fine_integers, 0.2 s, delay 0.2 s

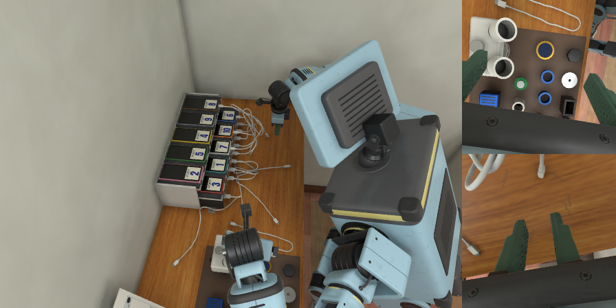R 504 -260 77, -2 0 -100, 31 -95 0, 27. L 335 335 278, 11 -40 -91, -97 -25 0, 110. Base. Camera 181 655 1125, 33 -53 -78, -88 -47 -5
50369,-25997,7701,31006,4892,-254,2667,33534,33530,27827,22500,-17433,4843,10962,0,0,0

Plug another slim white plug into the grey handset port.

50122,-26948,7597,31191,-3304,-1614,2667,33531,33534,27838,22500,-17432,4846,10962,8,1,0
